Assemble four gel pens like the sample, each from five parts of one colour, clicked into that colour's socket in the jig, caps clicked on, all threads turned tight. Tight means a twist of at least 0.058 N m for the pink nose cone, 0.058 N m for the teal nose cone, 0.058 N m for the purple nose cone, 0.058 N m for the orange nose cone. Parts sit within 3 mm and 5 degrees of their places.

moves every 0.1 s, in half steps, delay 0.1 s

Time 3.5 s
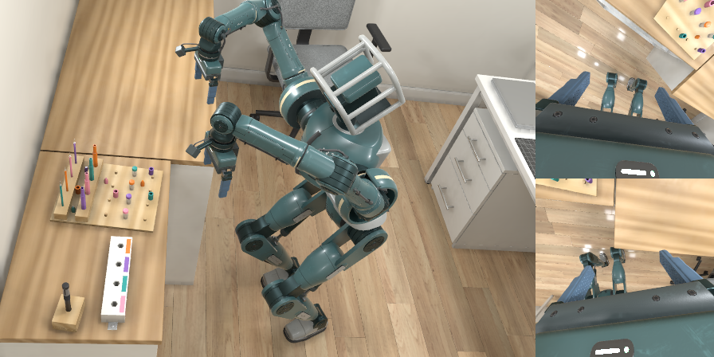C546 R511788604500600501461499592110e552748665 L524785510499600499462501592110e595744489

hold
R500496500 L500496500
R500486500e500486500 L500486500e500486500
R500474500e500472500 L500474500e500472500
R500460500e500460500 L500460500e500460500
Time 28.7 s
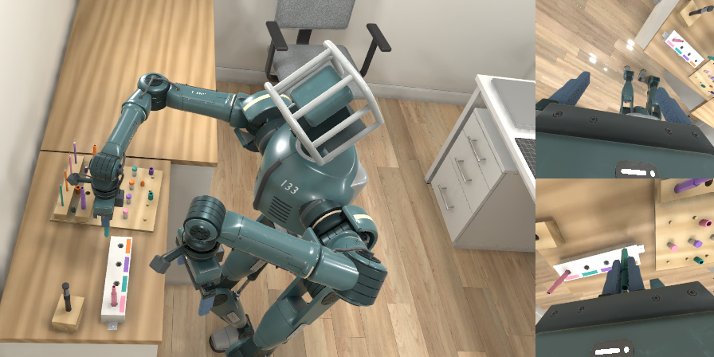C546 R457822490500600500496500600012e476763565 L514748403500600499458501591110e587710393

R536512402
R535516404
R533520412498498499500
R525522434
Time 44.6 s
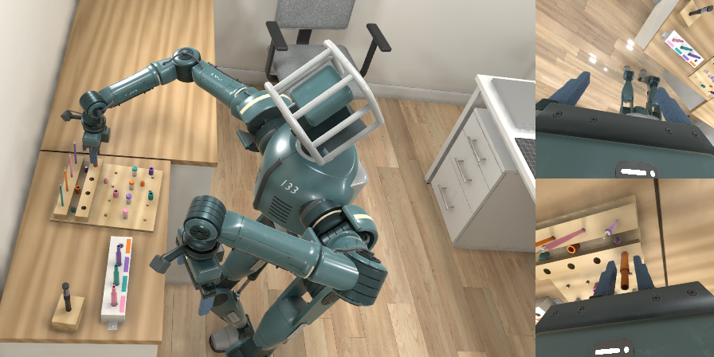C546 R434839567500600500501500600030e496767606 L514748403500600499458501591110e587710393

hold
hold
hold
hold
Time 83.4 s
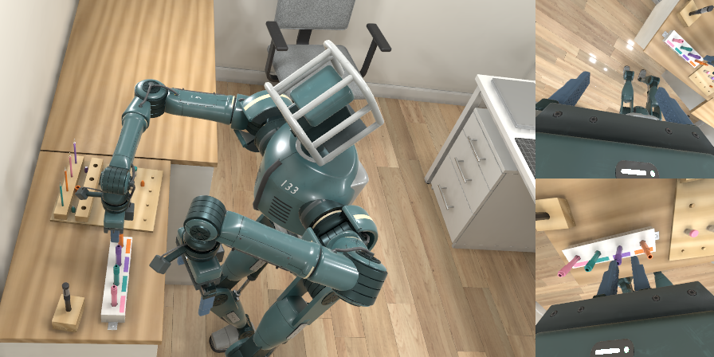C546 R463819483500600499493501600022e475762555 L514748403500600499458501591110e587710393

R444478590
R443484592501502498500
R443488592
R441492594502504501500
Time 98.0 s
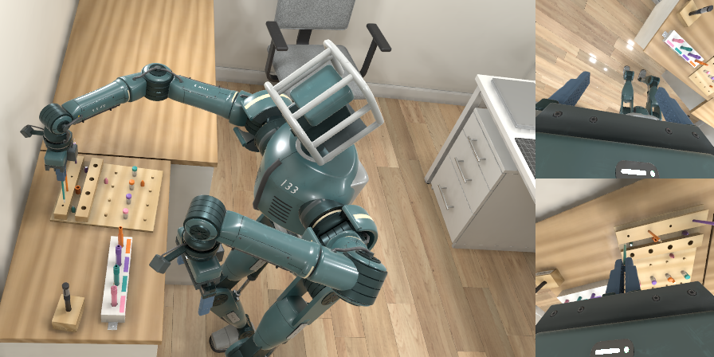C546 R422812519500600500501500600004e477759571 L514747403500600499458501591110e587710393

R555454428500496500500
R558458427
R558466427499498498500
R558468425499498498500
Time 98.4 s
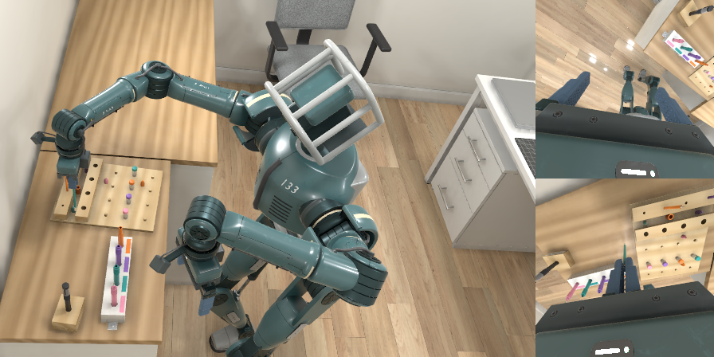C546 R434802505500600500499500600004e477754567 L514748403500600499458501591110e588710393

R561470422500496500500
R561472423500496500500
R561474422
R561476422500498500500e503478445
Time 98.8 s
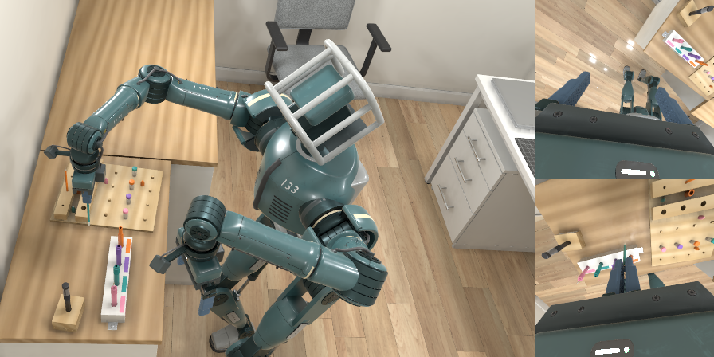C546 R447796489500600500497500600004e476751558 L514748403500600499458501591110e587710393

R561480422500496500500
R559482421
R559488421
R558494427500498500500
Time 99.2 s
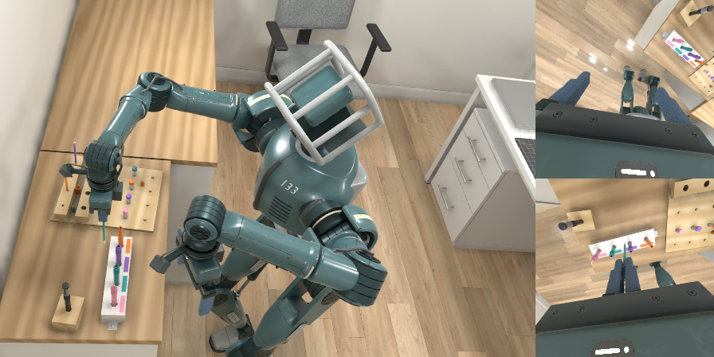C546 R460792472500600500495500600004e477747545 L514748403500600499458501591110e587711393

R544504448
R526510468498498499500
R511510484
hold
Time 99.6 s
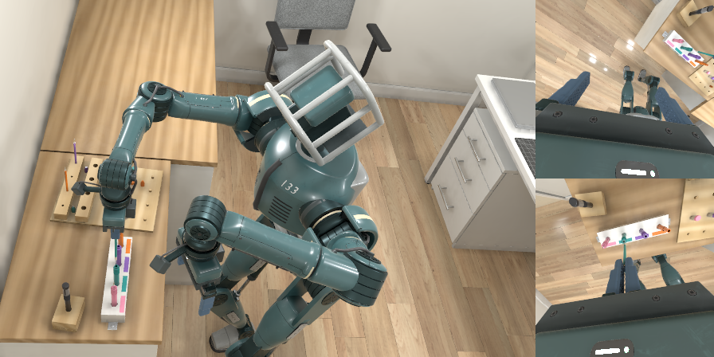C546 R468793462500600500494500600004e479747536 L514748403500600499458501591110e587710393

hold
hold
R499512502
R499522502501500498500
R500524500
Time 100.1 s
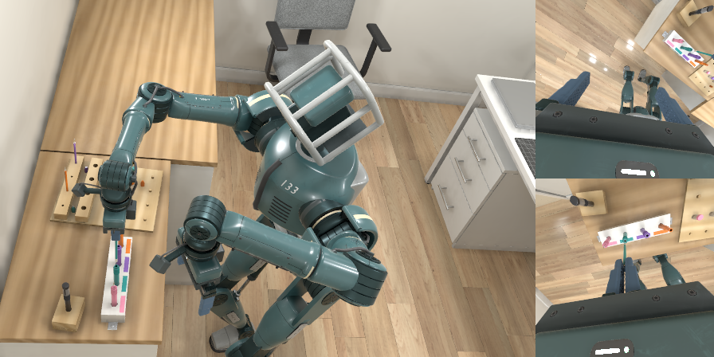C546 R468794462500600499493501600004e479748535 L514748403500600499458501591110e587710393

R498518499
R500514500
R500510500
R500510500
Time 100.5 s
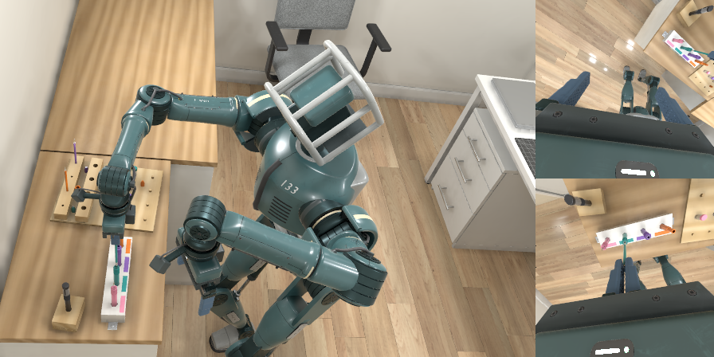C546 R468798462501600500494500600004e478750535 L514748403500600499458501591110e587711393

R500510500
hold
hold
hold
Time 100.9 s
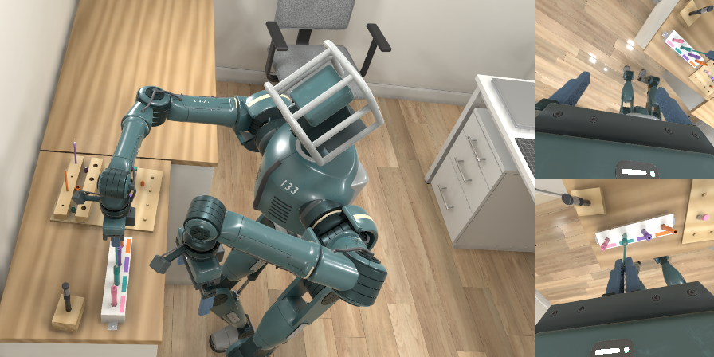C546 R468800462501600500494500600004e478751535 L514748403500600499458501591110e587711393

R499528502
R499560502
R499580502
R500582500
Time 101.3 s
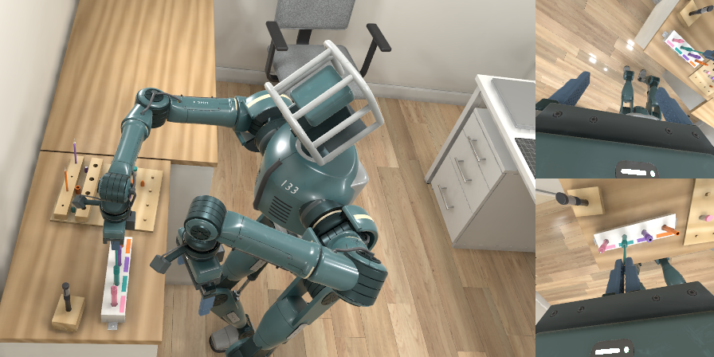C546 R468806462501600500493500600004e478754536 L514748403500600499458501591110e587711393

R500580500
R500570500
R500548500
R500526500
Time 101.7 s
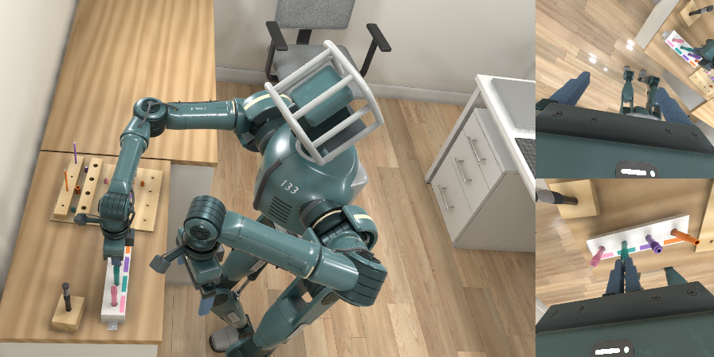C546 R468822462501600500494500600004e477762536 L514748403500600499458501591110e587711393

hold
R500500500500500500518
hold
hold
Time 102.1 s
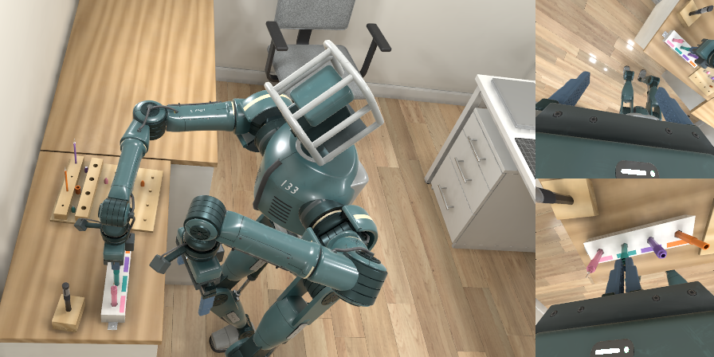C546 R468825462501600500494500600010e477764536 L514748403500600499458501591110e587711393

R500500500
hold
hold
R500476500
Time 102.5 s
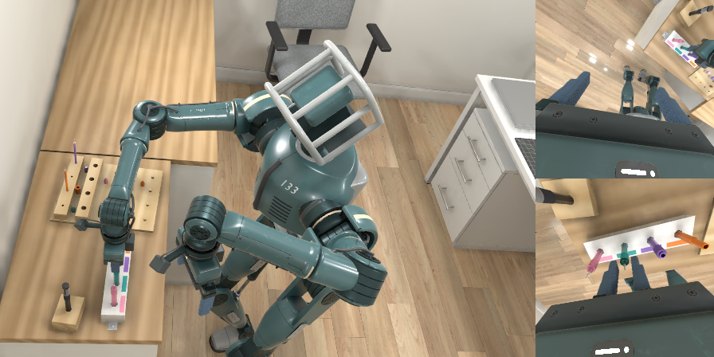C546 R468825462501600500494500600022e477764536 L514748403500600499458501591110e587711393

R499454504
R490442522
R481450547
R465460573500502500500
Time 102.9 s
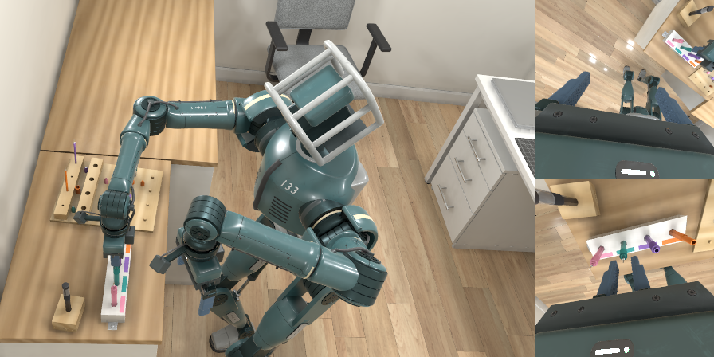C546 R467818464501600500494500600022e477760538 L514748403500600499458501591110e587711393

R458472592e493482583
R453480601500502500500e498482589
R455486602e504490590
R455490602502502501500
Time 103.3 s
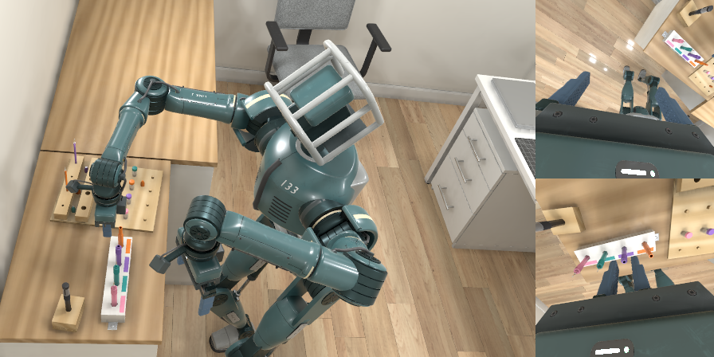C546 R459811482501600499495501600022e475756554 L514748403500600499458501591110e587711393

R452492605
R452496605500502500500
R453498603500502500500
R453500601
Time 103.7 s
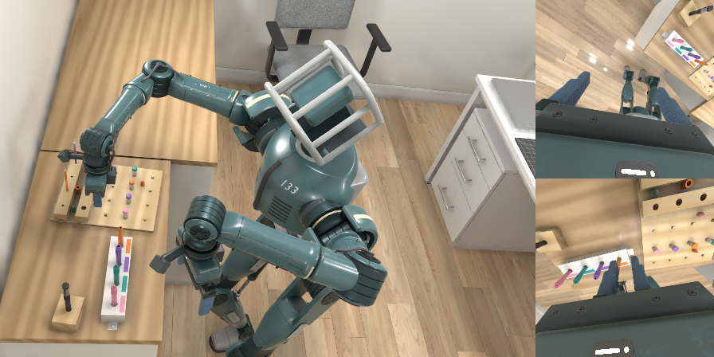C546 R449809503501600499496501600022e478756572 L514748403500600499458501591110e587711393

R453500601502504501500
R453502603
R452506605
R453508603500502500500
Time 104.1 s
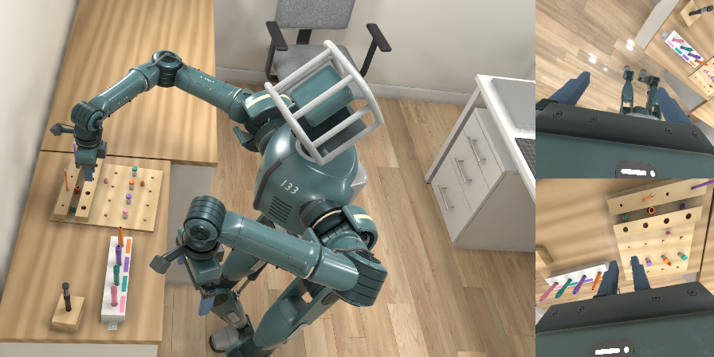C546 R439809525500600500498500600022e482757585 L514748403500600499458501591110e587711393

R453510603
R453512603500502500500e520500533
R453514601500502500500
R454518599502504501500
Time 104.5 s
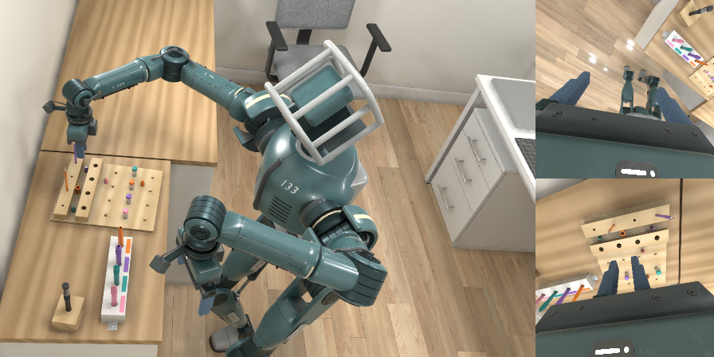C546 R429812547501600499499501600022e487759594 L514748403500600499458501591110e587710393

R457526594
R468530570
R482528541
R491518518
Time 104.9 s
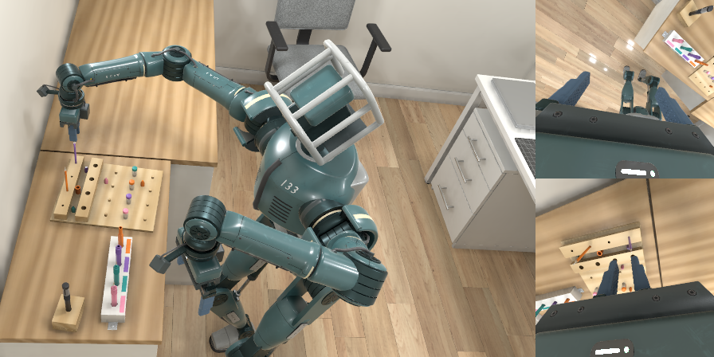C546 R420816565501600500501500600022e488760596 L514748403500600499458501591110e587710393

R496506505
hold
hold
R501514498
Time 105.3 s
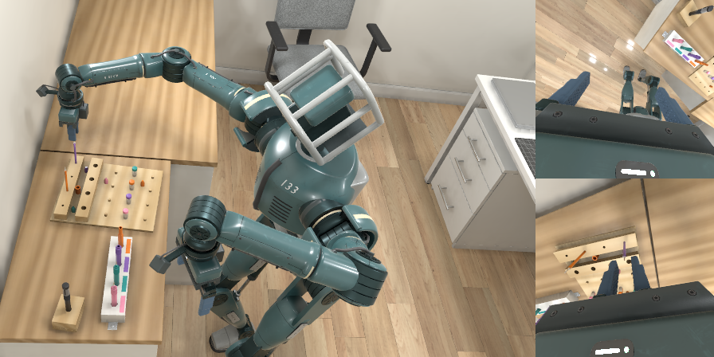C546 R419819568501600500501500600022e488761596 L514748403500600499458501591110e587710393

R501530498
R500538500
R500534500
R500526500
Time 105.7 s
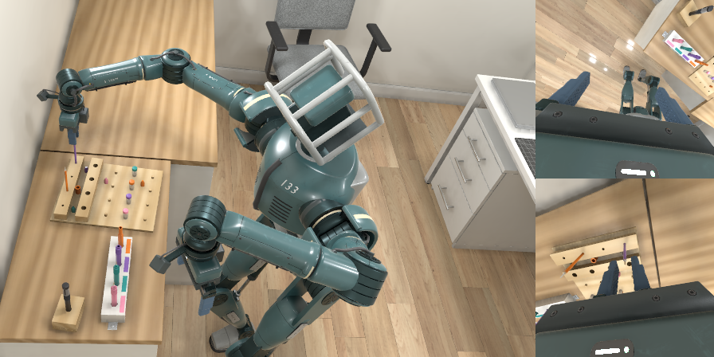C546 R419824568501600500501500600022e488763596 L514748403500600499458501591110e587710393

R501514498
hold
R500502500
hold
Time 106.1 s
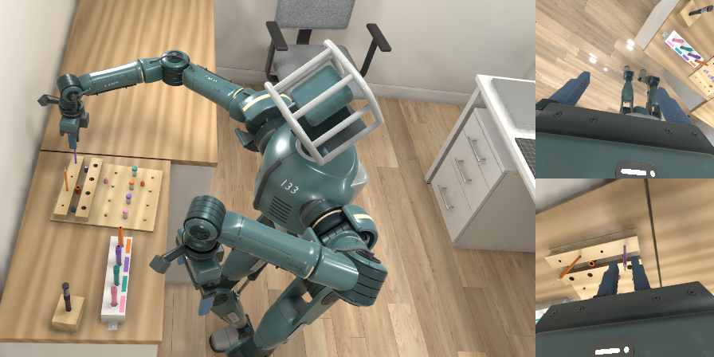C546 R419827567500600500501500600022e488764596 L514748403500600499458501591110e587710393

R500500500499500502478
hold
hold
hold
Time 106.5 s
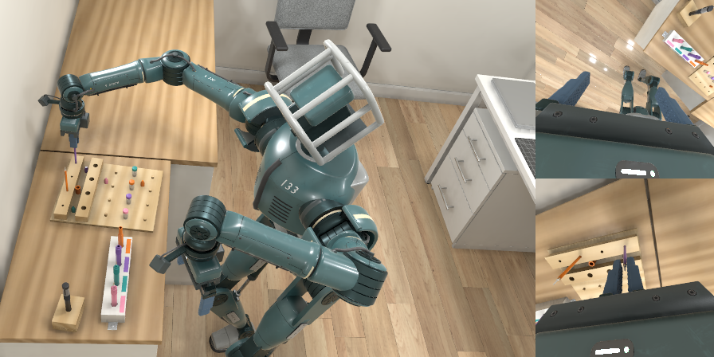C546 R419827567500600500501500600010e488764596 L514748403500600499458501591110e587710393

hold
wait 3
R500490500
R500476500
R500462500
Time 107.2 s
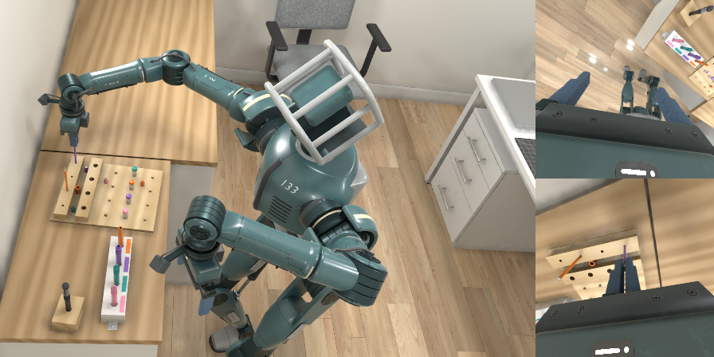C546 R419826567500600500501500600004e488764596 L514748403500600499458501591110e587710393

R503452497
R512442478
R523438456
R535442433501498498500
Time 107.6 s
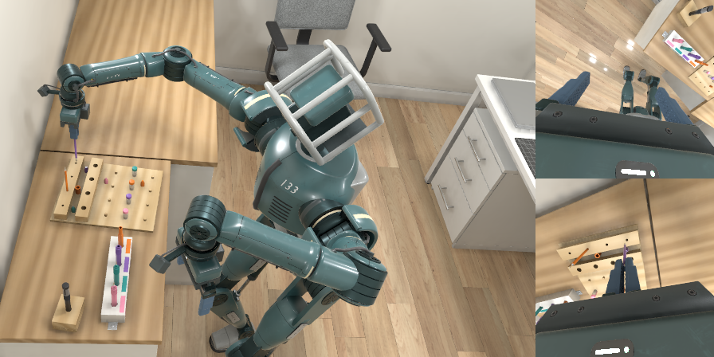C546 R421815565499600500501500600004e489761597 L514748403500600499458501591110e587710393

R544450417e496474491
R548458410e492478485
R549460406498498499500e489482480
R550466404
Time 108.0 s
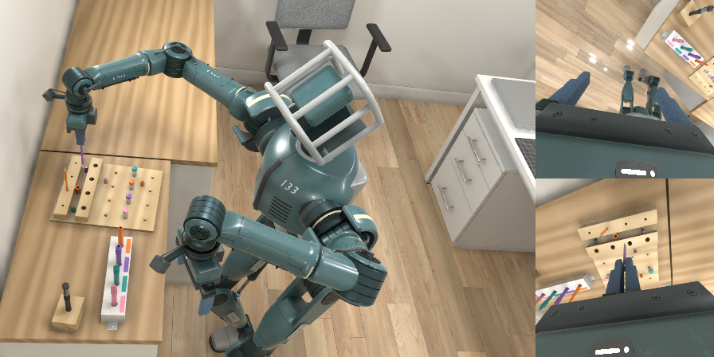C546 R430805547500600500500500600004e488756595 L514748403500600499458501591110e587710393

R550470404500498500500
R550472402500496500500
R550474402
R552476402
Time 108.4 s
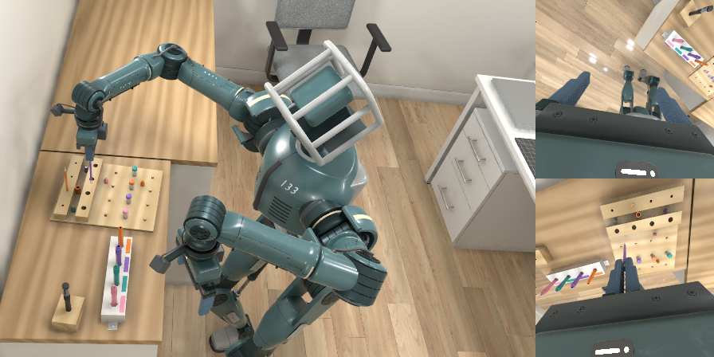C546 R441799527499600500497500600004e484753589 L514748403500600499458501591110e587711393

R552478402501498498500
R552480402501496498500
R553482400e482476431
R550484402498498499500e486478432
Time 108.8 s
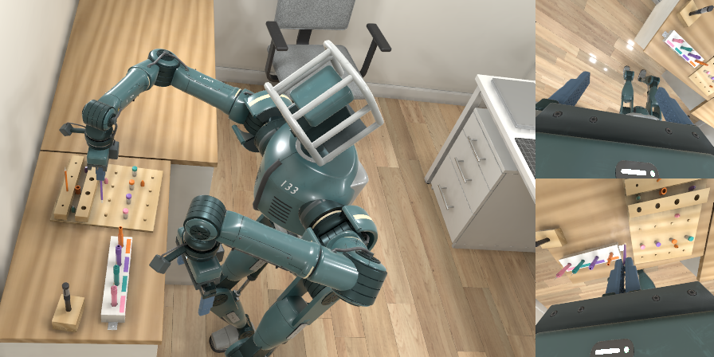C546 R452794506500600500496500600004e480751576 L514748403500600499458501591110e587711393

R550486402498498501500
R550490404
R549496406500498500500
R539504428
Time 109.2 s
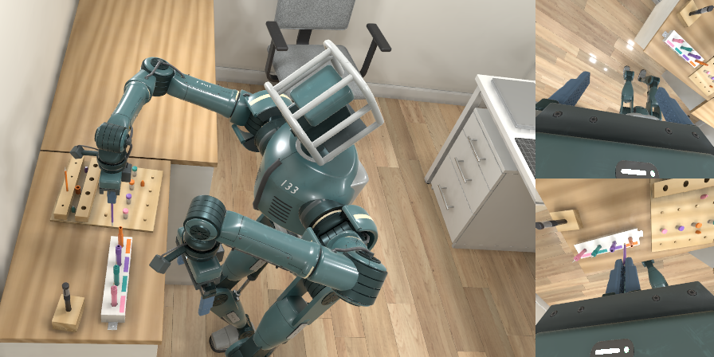C546 R462791486500600500495500600004e477747561 L514748403500600499458501591110e587710393

R525510455500498500500
R512508480
R504504493
hold
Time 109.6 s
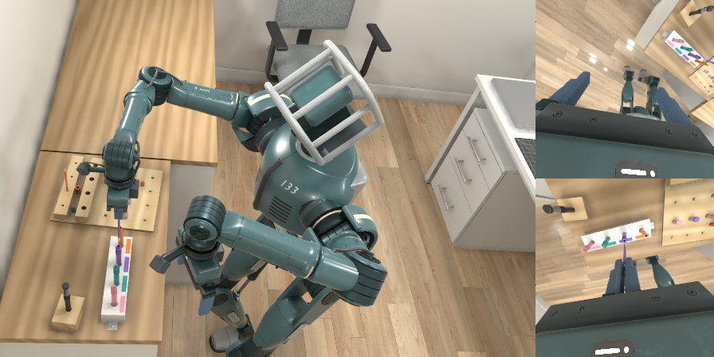C546 R467793477500600500494500600004e477747551 L514748403500600499458501591110e587710393

hold
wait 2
R498500501
hold
hold
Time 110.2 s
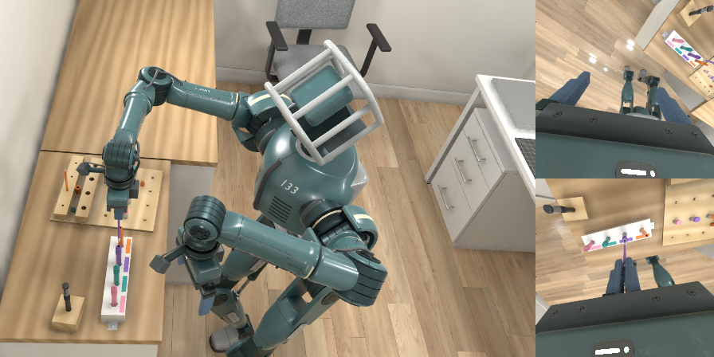C546 R467793477500600500494500600004e477747551 L514748403500600499458501591110e587710393

R499500502
hold
hold
R500512500
R500522500
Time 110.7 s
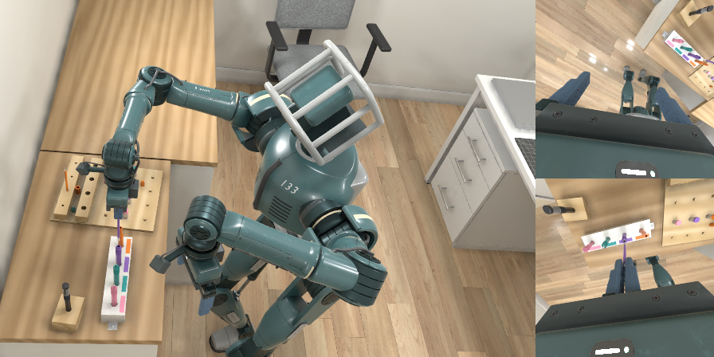C546 R467793477500600500494500600004e477747551 L514748403500600499458501591110e587710393

R500524500
R500518500
R500514500
R500512500
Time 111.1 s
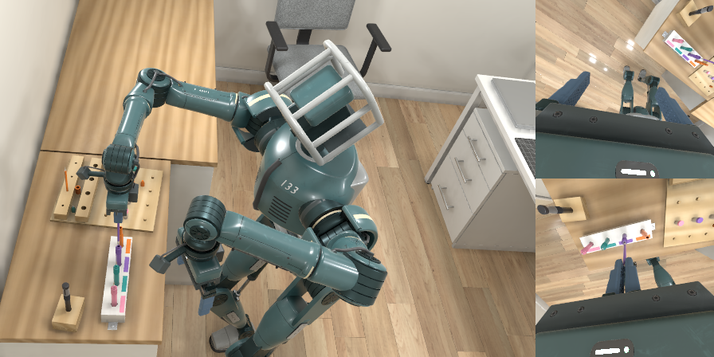C546 R467797477500600500494500600004e476749551 L514748403500600499458501591110e587710393

R500510500
R500510500
hold
hold
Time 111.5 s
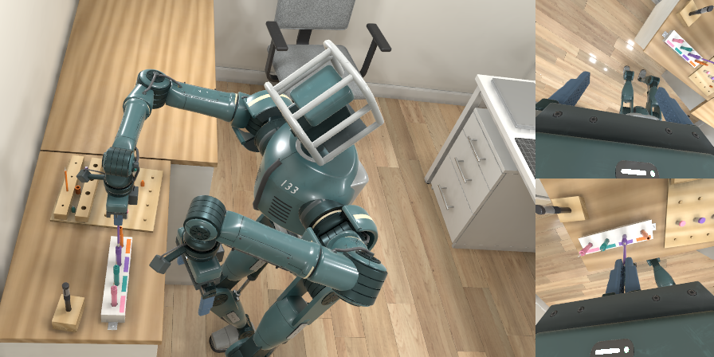C546 R467799477500600500494500600004e476750551 L514748403500600499458501591110e587710393

hold
R500528500
R501560498
R502580501
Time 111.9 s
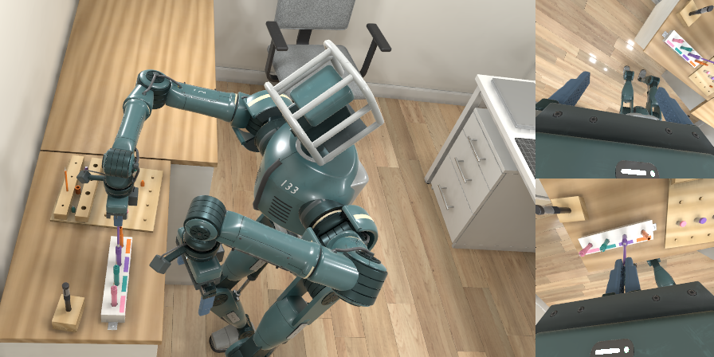C546 R467801477500600500494500600004e476751551 L514748403500600499458501591110e587710393

R500584500
R500578500e498530499
R501570498
R501548498
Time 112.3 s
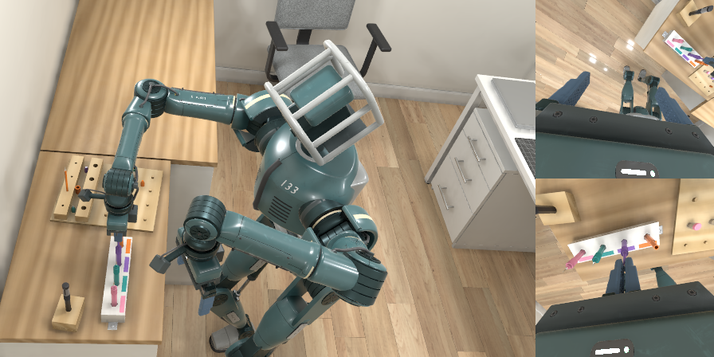C546 R467818477500600500494500600004e475759551 L514748403500600499458501591110e587710393

R500526500
R500508500
R500502500498500499518
hold
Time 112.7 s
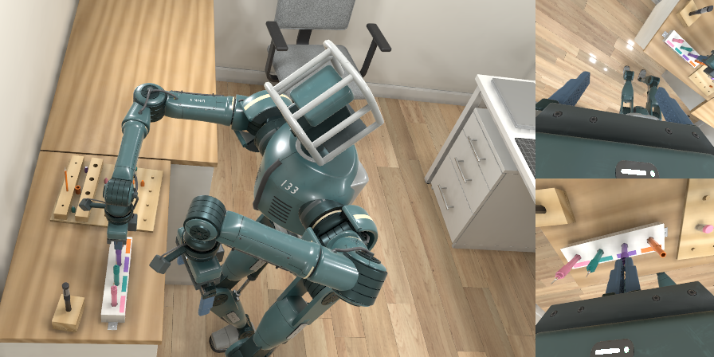C546 R467825477500600500494500600004e475762551 L514748403500600499458501591110e587710393

R500500500500500500500
hold
hold
hold
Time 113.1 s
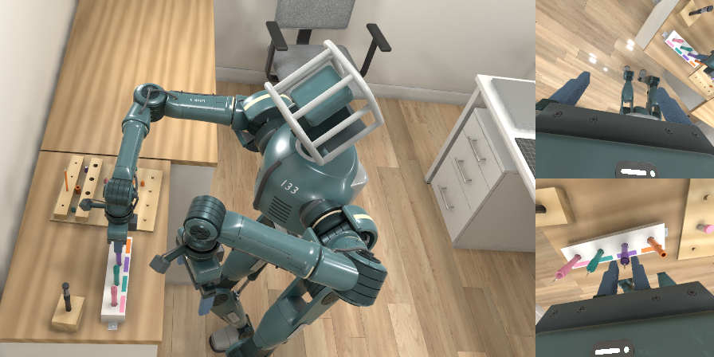C546 R467825477500600500494500600022e475762551 L514748403500600499458501591110e587710393

R500476500
R497452503
R486440519
R473446538
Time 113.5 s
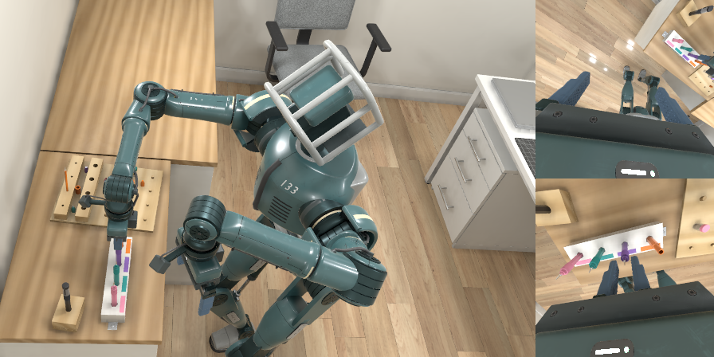C546 R467821477500600500494500600022e475760551 L514748403500600499458501591110e587710393

R452458561500502500500
R439472577500504500500
R433484585
R432492587501502498500
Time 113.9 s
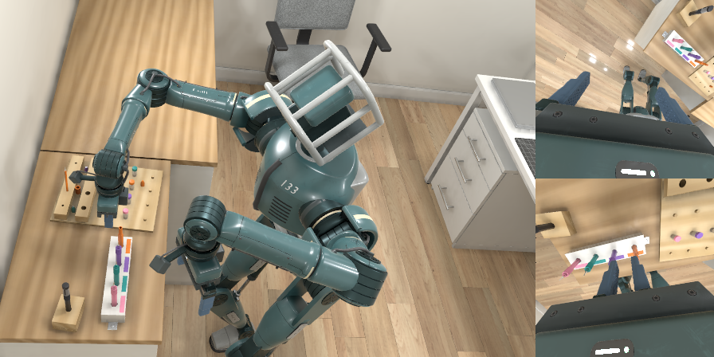C546 R460812487500600499495501600022e476756562 L514748403500600499458501591110e587711393

R432498587501504498500
R434502588
R432504587502504501500
R433506585e513498537
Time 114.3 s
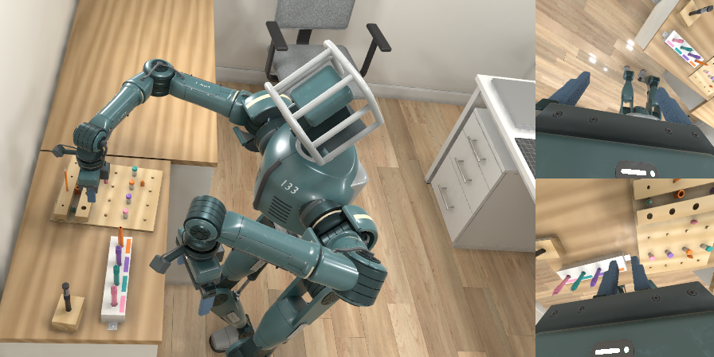C546 R444811507501600499497501600022e478757574 L514748403500600499458501591110e587711393

R433512585499504502500
R433514585
R435520586502504501500
R441524577
